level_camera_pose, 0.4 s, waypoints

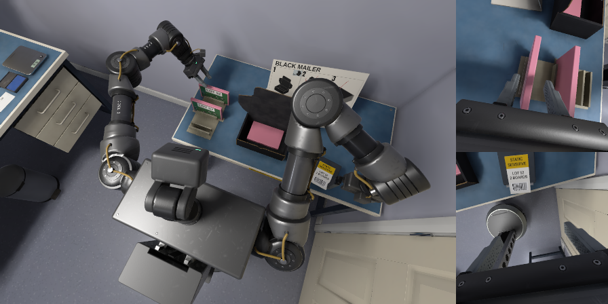R 385 716 116, 0 100 0, 92 0 -39, 110. L -126 867 700, 52 82 -23, -37 -2 -93, 44. Base. Camera 1023, -2 94 35, 100 2 0
R596679279500600500592500461110 L469717425552582477463498407044 B500500500

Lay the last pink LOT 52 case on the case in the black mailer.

L472722424553582479462500407038
